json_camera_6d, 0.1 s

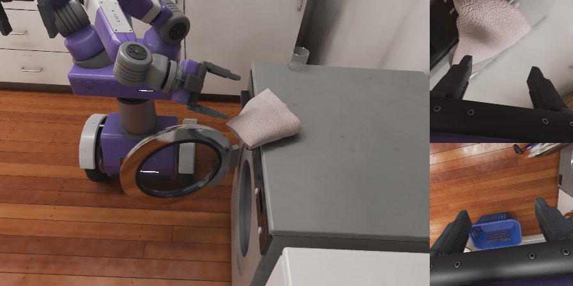R -419 -257 683, -5 68 73, 100 5 2, 94. L 31 -109 708, 90 24 36, 29 -95 -10, 82. Camera 1383, 5 -68 -73
{"right": {"position": [-0.419, -0.257, 0.683], "rotation": [0.022, -0.728, 0.685, 0.998, 0.051, 0.021], "gripper": 0.094}, "left": {"position": [0.031, -0.109, 0.708], "rotation": [-0.316, -0.200, 0.927, 0.295, -0.950, -0.105], "gripper": 0.082}}

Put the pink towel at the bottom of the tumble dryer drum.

{"right": {"position": [-0.419, -0.257, 0.683], "rotation": [0.022, -0.729, 0.684, 0.998, 0.051, 0.021], "gripper": 0.094}, "left": {"position": [0.041, -0.106, 0.704], "rotation": [-0.427, -0.083, 0.900, 0.256, -0.966, 0.032], "gripper": 0.082}}
